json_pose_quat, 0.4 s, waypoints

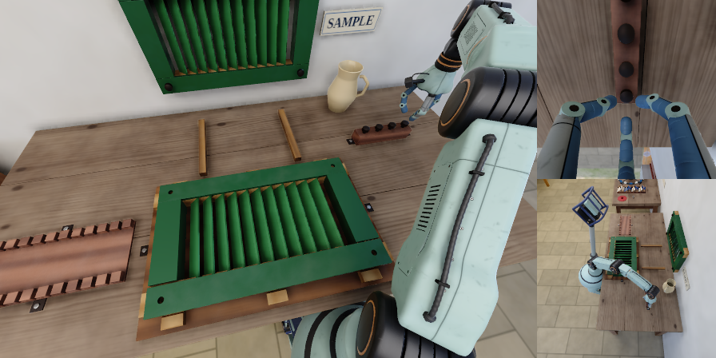R 498 -385 88, 0 0 -100, 86 -50 0, 32, tips 0 -24 146, 20 12 147, -21 12 146. Base. Head -11 56. Camera 46 196 517, 55 -11 -83, -19 -98 0
{"arm": {"position": [0.498, -0.385, 0.088], "rotation": [0.001, -0.867, -0.499, 0.000], "gripper": 0.032, "thumb": [0.000, -0.024, 0.146], "index": [0.020, 0.012, 0.147], "middle": [-0.021, 0.012, 0.146]}, "base": [0.000, 0.000, 0.000], "head": [-0.195, 0.981]}

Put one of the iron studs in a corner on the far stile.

{"arm": {"position": [0.497, -0.386, 0.047], "index": [0.020, 0.012, 0.146]}}
